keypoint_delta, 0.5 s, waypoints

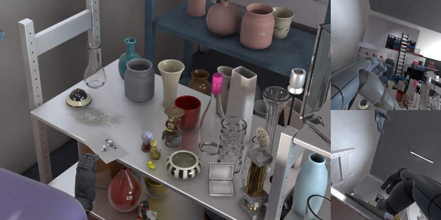R -182 1070 1226, 32 0 95, -2 -100 0, 23, tips 17 21 106, 26 59 107, 7 59 107. L -426 703 1239, 90 43 -10, -27 37 -89, 83, tips 17 11 104, 26 -92 107, 7 -92 107. Camera 1088, 2 58 81, 100 -3 0

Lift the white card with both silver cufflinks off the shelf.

R516516527491502504491493503t500499500i500501500m500501500 L500500501499500499499500499
